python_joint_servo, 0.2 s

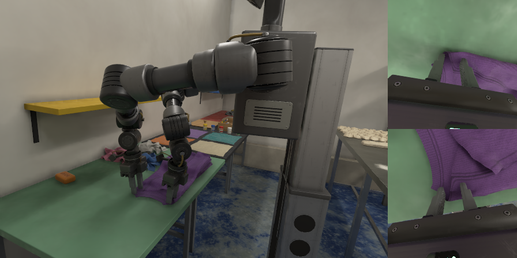R joints 77 -21 -123 94 -70 -19 36, 335 56 16, 13 -7 -99, -16 -99 5, 32. L joints 81 -1 -121 73 -58 7 -23, 487 35 16, -13 -3 -99, -16 -99 5, 32. Torso joints 776. Base. Camera 106 790 467, 21 -95 -23, -97 -22 6
right.servo_j([1.343, -0.360, -2.142, 1.636, -1.223, -0.333, 0.625])
right.gripper.move(0.032)
left.servo_j([1.407, -0.024, -2.117, 1.272, -1.007, 0.124, -0.395])
left.gripper.move(0.032)
torso.move(0.776)
base.move(0.000, 0.000, 0.000)

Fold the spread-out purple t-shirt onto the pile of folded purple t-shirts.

right.servo_j([1.342, -0.345, -2.147, 1.652, -1.220, -0.342, 0.627])
left.servo_j([1.401, -0.041, -2.117, 1.253, -1.009, 0.130, -0.394])
